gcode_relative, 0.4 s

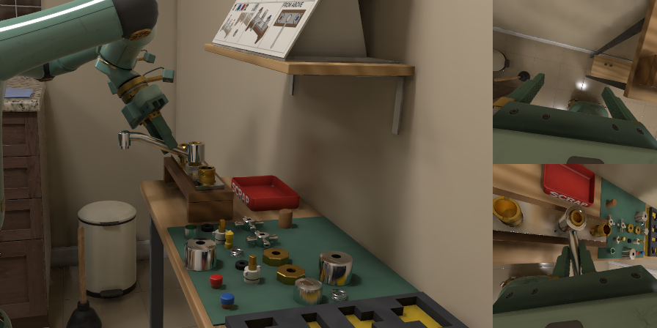R 493 -49 119, 47 -38 -80, 26 -81 53, 18. L 473 309 119, 34 0 -94, 0 -100 0, 110. Base. Camera 299 -1183 385, 30 92 -25, 95 -30 4

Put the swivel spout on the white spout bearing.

T1 G91 G1 X-0.5 Y0.3 Z-8.6 A-0.3 B-0.1 C-0.1 S0.0
